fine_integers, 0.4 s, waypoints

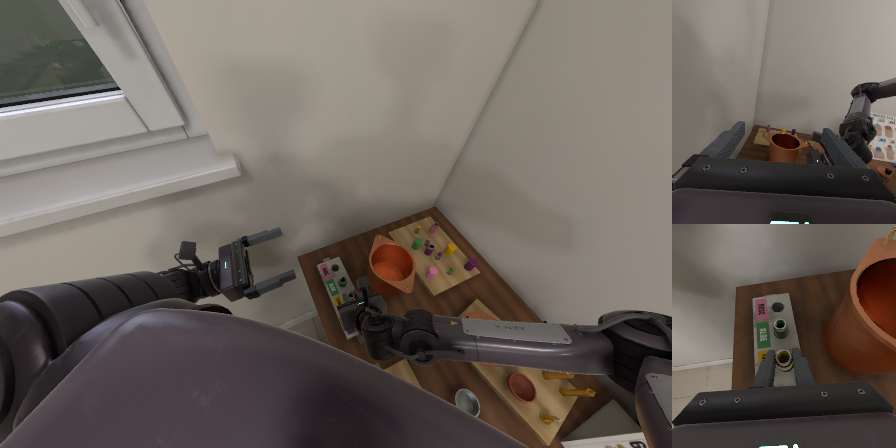R 341 83 60, 49 46 -74, 68 -73 0, 23. L 291 231 285, 73 -69 4, -69 -72 11, 110. Base. Camera 121 32 698, 55 24 -80, 41 -91 0
34118,8267,5983,-25223,-9931,-9700,2306,29089,23070,28528,17381,-5797,17316,11000,0,0,0

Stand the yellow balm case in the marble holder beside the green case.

34188,8314,4650,-25213,-9928,-9707,1825,29087,23065,28527,17391,-5810,17315,11000,8,5,0
